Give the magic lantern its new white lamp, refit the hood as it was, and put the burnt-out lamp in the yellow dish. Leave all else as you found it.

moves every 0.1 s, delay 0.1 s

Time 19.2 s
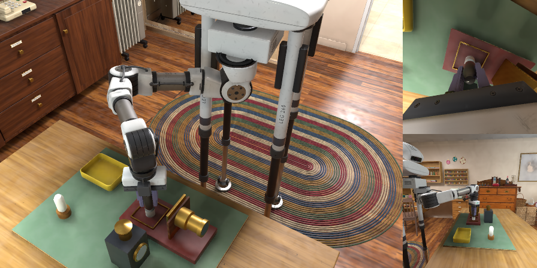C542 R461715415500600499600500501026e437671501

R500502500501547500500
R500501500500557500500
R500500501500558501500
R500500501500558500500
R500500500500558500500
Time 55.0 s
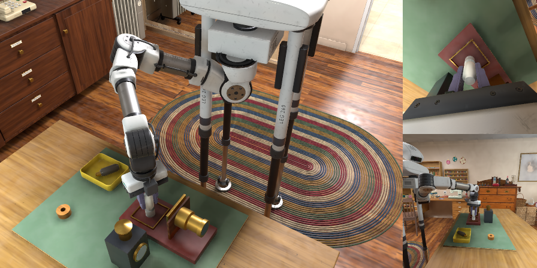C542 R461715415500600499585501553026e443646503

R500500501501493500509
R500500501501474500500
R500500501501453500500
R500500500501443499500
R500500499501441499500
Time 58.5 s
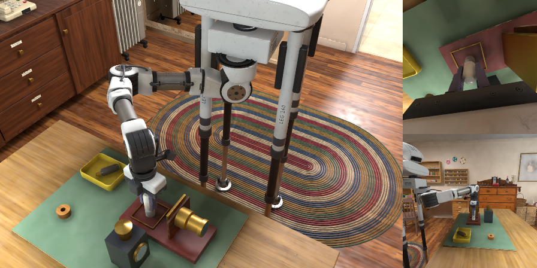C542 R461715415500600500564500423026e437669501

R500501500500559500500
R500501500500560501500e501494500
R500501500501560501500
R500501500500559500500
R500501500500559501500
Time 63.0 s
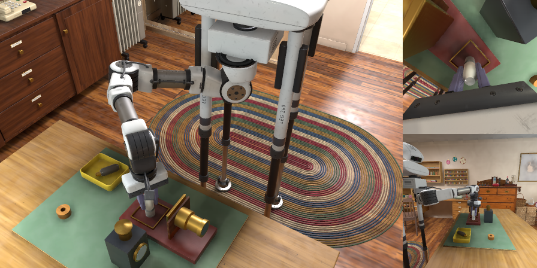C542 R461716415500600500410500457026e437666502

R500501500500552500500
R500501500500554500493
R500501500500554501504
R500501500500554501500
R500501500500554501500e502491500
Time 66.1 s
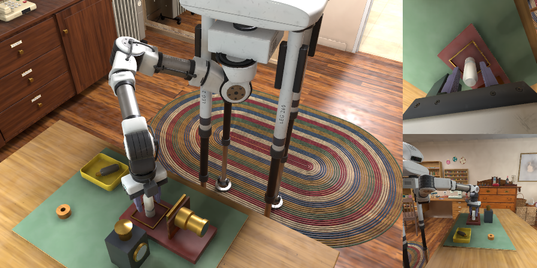C542 R461717415500600500584500554046e442648503

R500494500500495500504
R500486500500489500513
R500474500500482500500
R500465499500474500525e499502501
R499459496499465501500e499504498
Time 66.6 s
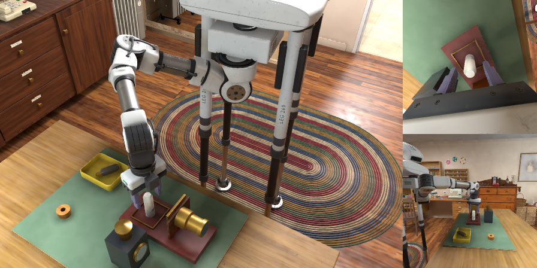C542 R461708415500600500571500571066e443647503

R498458492498458501512e501500495
R497464486497455503500e501500491
R495474480495453506509
R493485474494453508500
R492492471494453510509
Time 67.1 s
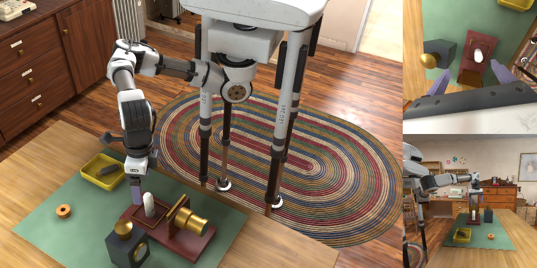C542 R459689406494599491489509599093e443649498

R491496469494454512500
R491497468495455514506
R492498472496460514500
R494500476497467512500
R495503484498478509500
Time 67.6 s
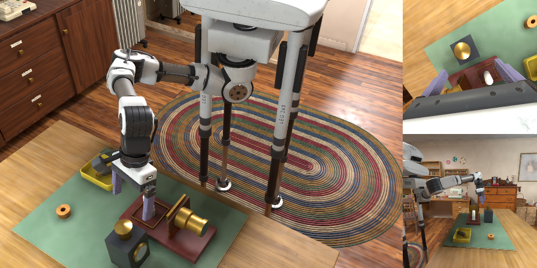C542 R454688391485596475421504562108e443652492

R497506491498488506500
R499505496499495503500
hold
hold
hold
R499505499
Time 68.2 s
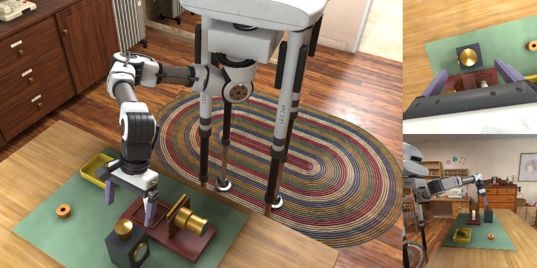C542 R454690388482594472415500552108e443653491

R498511497500500500494
R496520494
R495526492500500500488
R495529491
R495529491500500500492
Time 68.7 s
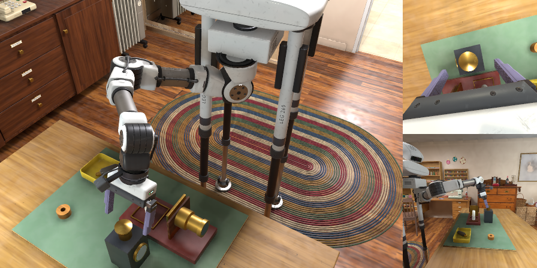C542 R452699385482594472415499552096e442658489

R496523493
R497514496500500500497
R499507498
R499503500499500500475
R500502500
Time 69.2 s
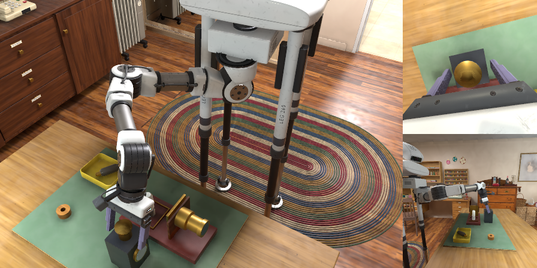C542 R450708383482594472415500552083e441662487

R500502500
hold
hold
R500495500
R500487500
R500472502
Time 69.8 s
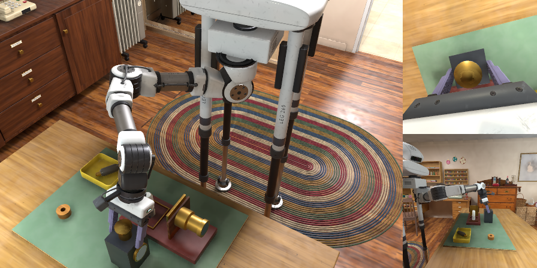C542 R450707383482594472415500552074e441661488

R502460505
R504454512
R507452519
R509455527e502481518
R511460533
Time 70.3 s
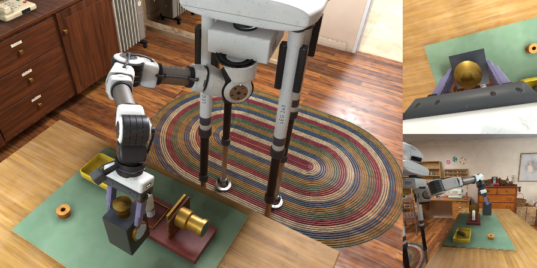C542 R452685389482594471415500552074e443650493

R514472541
R515483545
R514497542500500501500
R512510535
R509526522500500502500
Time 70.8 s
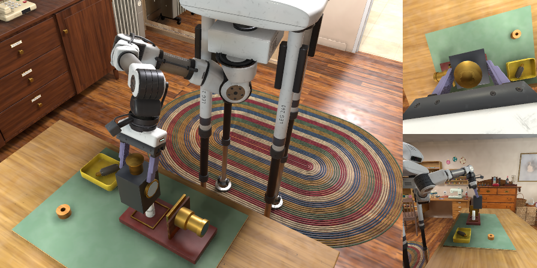C542 R459675411481594471415499552074e442647511

R506537509500500504500
R504541503500500505500
R503538501499500504500
R502529501499500503500
R501518501499500502500e497510500
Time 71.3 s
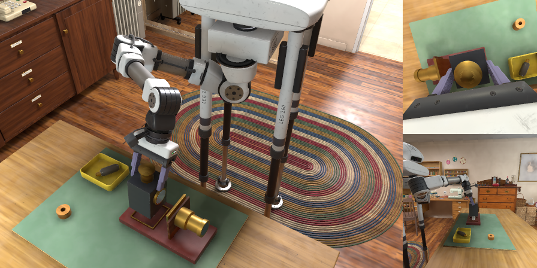C542 R462695415474592470415494553074e440653514

R501508501
hold
hold
hold
R500500500
R501501499
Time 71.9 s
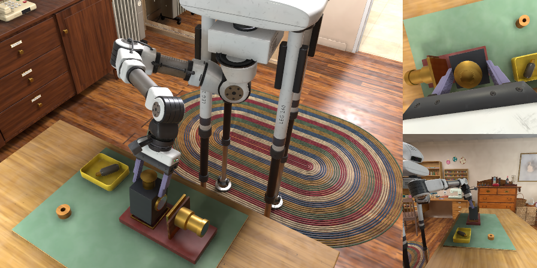C542 R462698415473591469415493553074e439655514

R502503499
R502503500
R502502501
R504501501
R503501501500500498500
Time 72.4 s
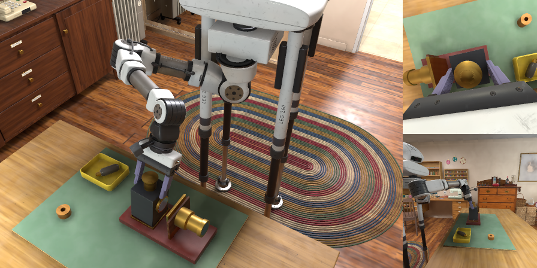C542 R463700415473591469415493553074e439655514

R500501500501500496500
R498502499501500495500
R498503499501500495500
R498503499501500495500
R498503499501500496500
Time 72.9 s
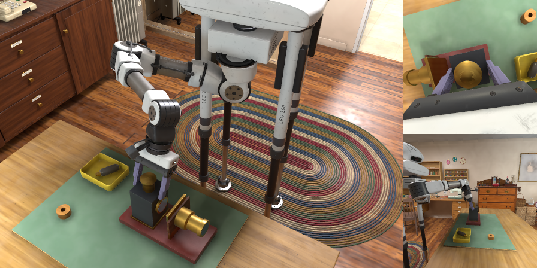C542 R462701415479593471415497553074e439658514

R498503499500500497500
R498502499
R499501499500499498500
hold
hold
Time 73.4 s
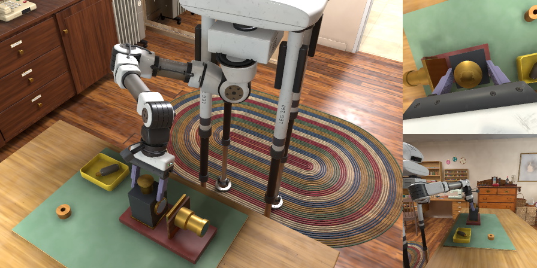C542 R461702414482594472415499552074e438659514

hold
R500501500500500500523
R500502500
hold
hold
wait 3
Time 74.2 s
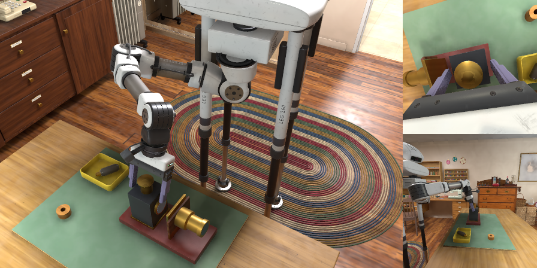C542 R461703414482594472415499552097e438659514

hold
R501494502
R503486504500500500505
R505475508
R506465511500500500509
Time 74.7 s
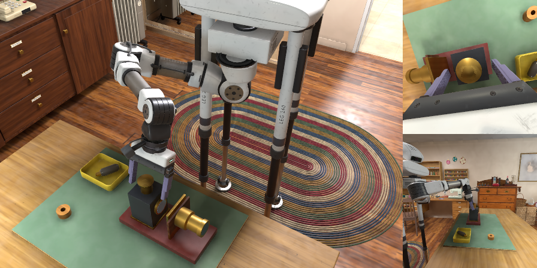C542 R462697416482594472415499552097e439656515

R508456513
R509453513500500500510
R509455513
R507461512
R505471509
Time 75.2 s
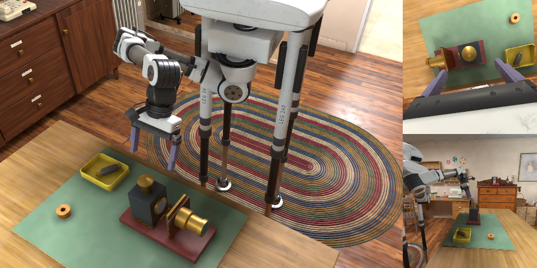C542 R466675423482594471415500552109e442647519

R503482505
R501492502
hold
R500500500
hold
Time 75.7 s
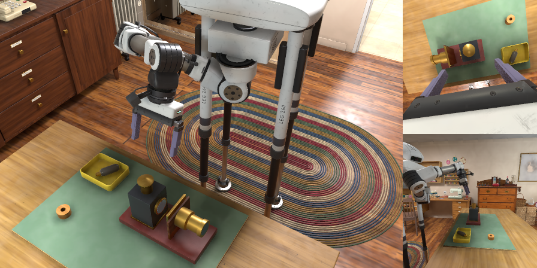C542 R467668425482594471415500552109e444643520

hold
hold
hold
hold
hold
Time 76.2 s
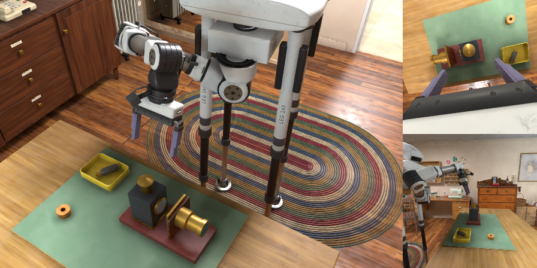C542 R467668425482594471415500552109e444643520

done
